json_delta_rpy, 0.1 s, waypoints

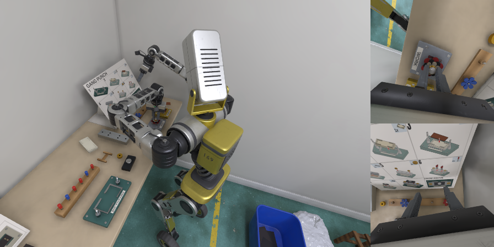R 647 -180 204, 35 24 -91, 56 -83 0, 56. L 401 -86 56, 1 0 -100, 84 54 1, 18. Base. Camera -209 536 787, 40 -64 -65, -78 -61 13

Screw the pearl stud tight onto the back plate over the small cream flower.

{"right": {"position": {"x": -0.1, "y": 0.2, "z": 0.1}, "grip": 0.52}, "left": {"position": {"x": 0.3, "y": 0.1, "z": -0.4}, "rotation": {"roll": -0.1, "pitch": 0.0, "yaw": 0.2}, "grip": 0.07}, "base": {"forward": 0.5, "left": 0.0, "turn_left": 0.0}}
